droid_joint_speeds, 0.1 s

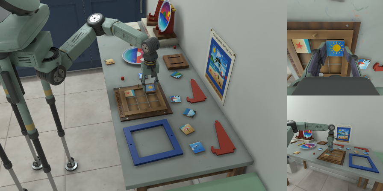R joints -61 111 88 101 69 88 33, 715 72 50, 0 0 -100, 96 28 0, 51. Torso joints 590. Base. Camera 769 -1087 959, -6 76 -64, 100 7 0

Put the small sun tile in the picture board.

[0.00, -0.03, 0.04, 0.03, 0.04, -0.04, -0.01, 0.65, 0.000, 0.000, 0.000, 0.00]
